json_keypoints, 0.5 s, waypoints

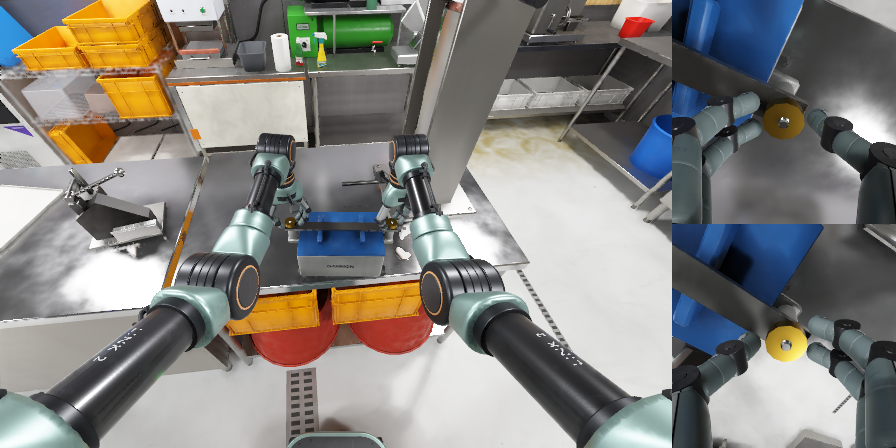R 649 -156 164, 0 0 -100, 59 -80 0, 36, tips 0 -27 146, 12 27 147, -12 26 147. L 652 128 162, 0 0 -100, -39 92 0, 36, tips 0 27 145, 12 -27 146, -12 -25 147. Base. Head 0 49. Camera 134 0 753, 65 0 -76, 0 -100 0
{"right": {"points": [648.6, -156.4, 283.6, 632.1, -133.6, 163.7, 665.3, -178.6, 163.6], "thumb": [0.0, -26.9, 145.8], "index": [11.5, 26.5, 147.0], "middle": [-11.5, 25.7, 146.9]}, "left": {"points": [652.6, 128.0, 282.2, 641.6, 154.3, 162.3, 663.2, 102.5, 162.1], "thumb": [0.0, 27.2, 145.3], "index": [11.5, -26.5, 146.3], "middle": [-11.5, -25.5, 146.5]}, "base": [0.0, 0.0, 0.000], "head": [-0.001, 0.856]}

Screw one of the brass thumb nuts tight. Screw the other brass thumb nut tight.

{"right": {"points": [647.4, -158.4, 283.1, 620.4, -163.7, 162.9, 675.6, -152.2, 163.2], "thumb": [0.0, -26.3, 145.8], "index": [11.5, 27.2, 147.0], "middle": [-11.5, 25.8, 146.8]}, "left": {"points": [651.5, 127.5, 282.9, 622.9, 129.0, 163.0, 679.5, 126.9, 162.8], "thumb": [0.0, 28.0, 145.1], "index": [11.5, -26.6, 146.2], "middle": [-11.5, -26.3, 146.5]}, "base": [0.1, 0.2, 0.000]}
